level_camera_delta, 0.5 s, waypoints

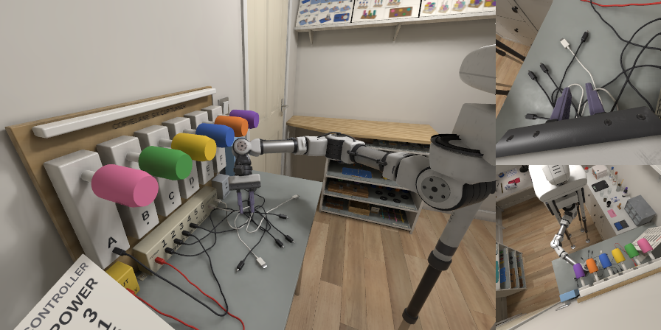R -16 478 635, 7 81 -58, -99 0 -13, 28. Base. Camera 1391, -1 43 90, 100 2 0

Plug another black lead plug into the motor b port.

R540503529502434500500 B500500500
